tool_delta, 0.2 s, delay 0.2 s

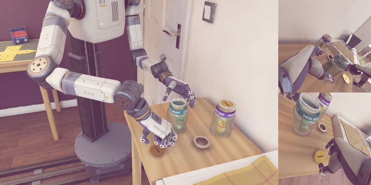R 65 521 542, -4 100 1, 99 4 -16, 39, tips 15 10 116, 15 85 116, 6 43 74, -9 40 66, -21 39 60. L 165 468 744, -19 31 -93, -98 0 20, 96, tips 15 10 123, 21 -104 124, 4 -104 125, -13 -105 122, -28 -103 103. Camera 557, 0 50 87, 100 0 0

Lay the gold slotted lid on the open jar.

R501501532500500500501t500500500m500500500r500500500l500500500 L500500500t500500500i500500500m500500500r500500500l500500500
